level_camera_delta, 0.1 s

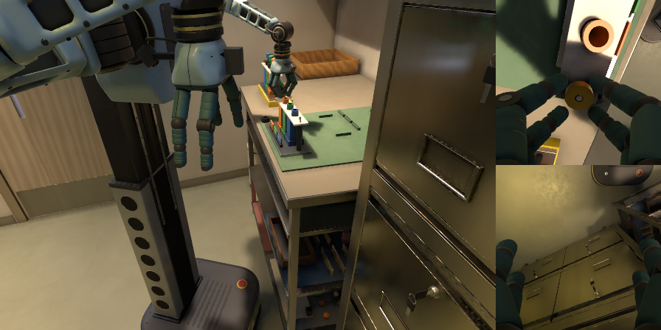R -63 193 400, 0 100 0, 29 0 96, 112, tips 19 -66 131, 19 66 131, -19 66 131, -19 -66 131. L 112 392 1175, 0 100 0, -93 0 -38, 20, tips 18 18 131, 19 -18 131, -19 -18 131, -19 18 131. Base. Camera 1402, -3 52 85, 100 6 0

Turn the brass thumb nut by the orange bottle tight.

R500500500 L500500500500429500499t500500500i500499500m500500500r500500500 B500500500
